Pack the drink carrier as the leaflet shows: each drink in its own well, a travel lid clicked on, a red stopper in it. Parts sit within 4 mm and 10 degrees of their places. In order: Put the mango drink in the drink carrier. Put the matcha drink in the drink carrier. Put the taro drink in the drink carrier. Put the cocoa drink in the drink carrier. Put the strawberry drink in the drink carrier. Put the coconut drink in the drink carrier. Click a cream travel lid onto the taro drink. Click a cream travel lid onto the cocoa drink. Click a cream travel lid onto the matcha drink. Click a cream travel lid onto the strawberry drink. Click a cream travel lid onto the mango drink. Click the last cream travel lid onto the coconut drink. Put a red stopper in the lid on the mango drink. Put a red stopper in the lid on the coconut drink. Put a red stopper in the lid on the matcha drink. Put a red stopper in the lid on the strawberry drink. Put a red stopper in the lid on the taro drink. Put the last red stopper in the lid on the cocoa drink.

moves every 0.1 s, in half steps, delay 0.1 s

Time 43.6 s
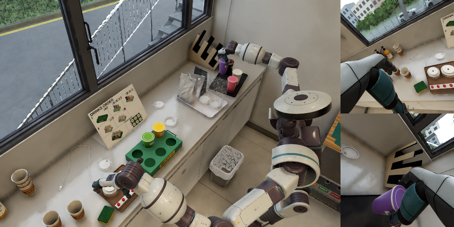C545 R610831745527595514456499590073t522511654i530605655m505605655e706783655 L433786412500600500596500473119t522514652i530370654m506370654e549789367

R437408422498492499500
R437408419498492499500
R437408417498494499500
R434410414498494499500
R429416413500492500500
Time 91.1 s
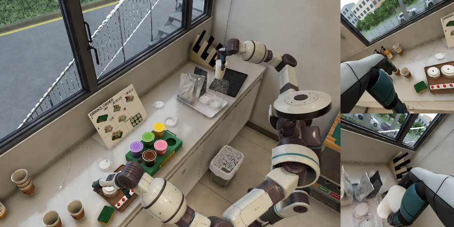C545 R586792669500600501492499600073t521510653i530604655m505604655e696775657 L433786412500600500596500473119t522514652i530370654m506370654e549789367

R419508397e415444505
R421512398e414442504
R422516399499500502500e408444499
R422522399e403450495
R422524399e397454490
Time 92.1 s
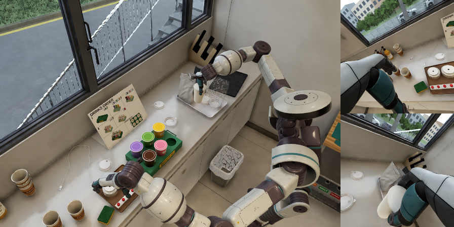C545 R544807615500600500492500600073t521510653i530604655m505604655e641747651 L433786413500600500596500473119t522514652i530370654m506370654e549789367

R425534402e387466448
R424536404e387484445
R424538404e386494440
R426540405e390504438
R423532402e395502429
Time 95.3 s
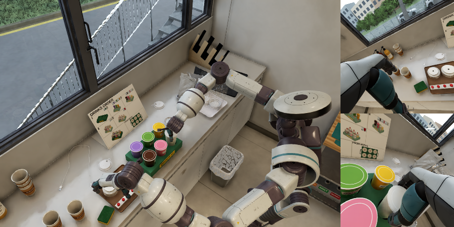C545 R499856559503600502492498600074t521510653i530604655m505604654e575763605 L433787412500600500596500473119t522514652i530370654m506370654e549789367

R503522500
hold
hold
hold
Rt502517500
R498504499t501513500i500491500m501494499 L500502503t500499500i500501500m500502500
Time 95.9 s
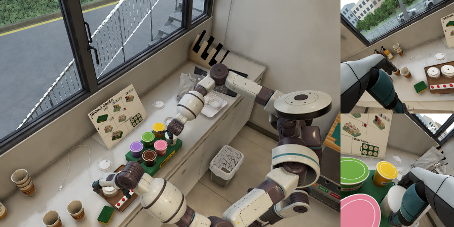C545 R499860559503600502492498600073t520510653i530604655m505604654e574765605 L433786412500600500596500473119t522514652i530370654m506370654e549789367

R498506499t500504500i500497500m500498500 L499514514500502500500t500495501i500505501m500505500
Rt500500499i500501500m500501500 L496532530500504500500t500492501i500508501m500508500
Rt500499500 L492554550500506500500t500490501i500509501m500510500
Ri500501500m500501500 L488568565500508500500t500490500i500510500m500511500
Rt500499500i500501500m500501500 L489578574501508498500t500490500i500510500m500511500
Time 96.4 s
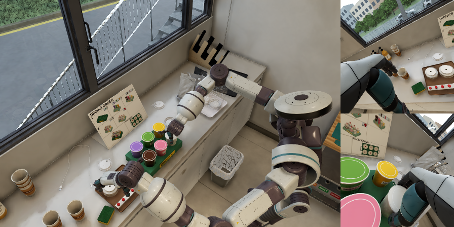C545 R499861559503600502492498600077t520508653i530605655m505606654e574765605 L433795420500600500595500470103t522504653i530381655m506380654e548795370

R500498500t500497500i500503500m500503500 L490576575500508500500t500490500i500510500m500511500e492534522
R501486498t501494500i500507500m500507500 L493576575500510500500t500494500i500504500m500505500e492530522
R503468500t501492500i500509500m500509500 L494576573500510500500t500494500i500503500m500505500
R502444501t501491500i500511500m501510500 L491578573502510501500t499500500i500499500m500501500
R504426508t501490500i500511500m501510500 L490580575502508501500t500487500i500508500m500505500
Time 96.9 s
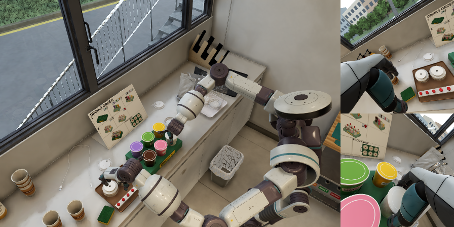C545 R499856558503600502492498600092t521501653i530614655m505614654e575762606 L430815440500600500592499461080t522492653i530391655m506392654e545804377

R515418523500496500500t500490500i500510500m500511500e529444524 L490578575500508500500t500499500i500500499m500501500
R531420541500492500500i500506500e548442545 L493580575500510500500t500499500i500499500
R548434561500488500500t500497500m500504500 L493576575500510500500t500504500i500499500
R560450575498486499500 L493576577500508500500
R565464582498486499500 L492578576502508501500
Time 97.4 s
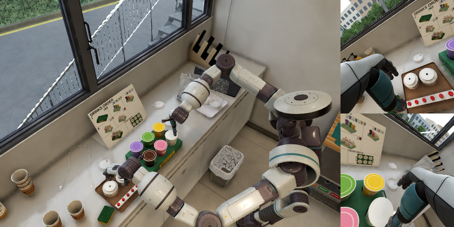C545 R507837568502600502485498599116t521489653i530626655m506626655e590749619 L428836460501600500589499454075t521489653i530393655m506394654e542813389

R565464582497486500500 L490578575500510503500
R565464582500484500500 L490580572499510502500e489528548
R565464582500484500500 L491576573500510500500e489524551
R565466582498484499500 L493576575502508501500e491526555
R566464583498486499500 L493572572502508501500e493526556
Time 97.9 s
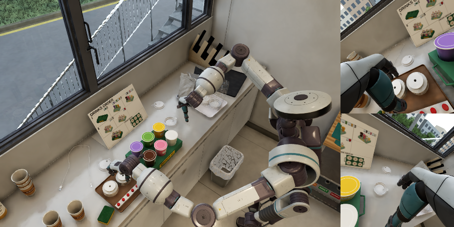C545 R524827590501600501471499596116t521490653i530626655m506626655e617747640 L425858480501600500584499446075t521489653i530394655m506394654e539821403

R566464583500486500500 L494560557500506500500
R565466582500486500500e624512554 L495546540500504500500
R565462582500484500500e628516546 L496520520
R566462580500484500500
R566462580500486500500 L500492497500500503500
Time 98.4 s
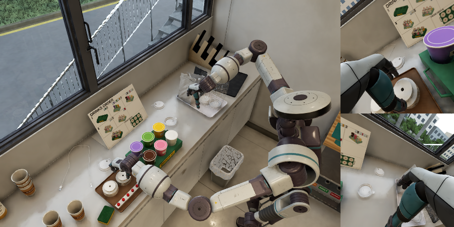C545 R542818612500600501457499590116t521490653i530626655m506626655e651751654 L424870492501600500582499443075t521489653i530394655m506394654e538824411

R567468582498486499500
R563466581498486499500
R560466578500486500500
R549472564500488500500 L499500502
R536480545500492500500
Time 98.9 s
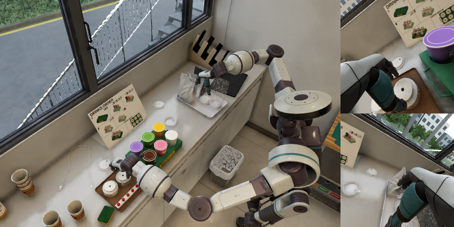C545 R559809633500600500445500584116t521490653i530626655m506626655e681766659 L424869491500600500582500443075t521489653i530394655m506394654e538824410

R518490522500496500500
R505498507
hold
hold
hold
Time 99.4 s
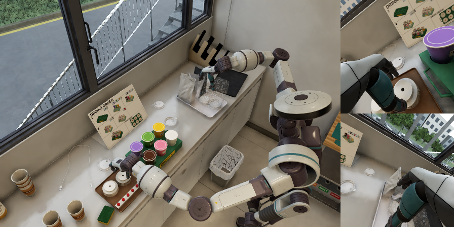C545 R562807638500600500443500582116t521490653i530626655m506626655e684768658 L424869491500600500582500443075t521489653i530394655m506394654e538824410

hold
hold
L502500501
L502500501
hold
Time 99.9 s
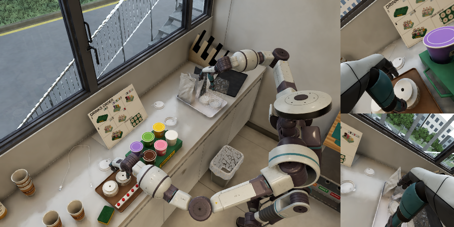C545 R563807638500600500443500582116t521490653i530626655m506626655e684768659 L424869492500600500582500443075t521489653i530394655m506394654e538824410

hold
L499514502
L497528503
L499536504
L499532502
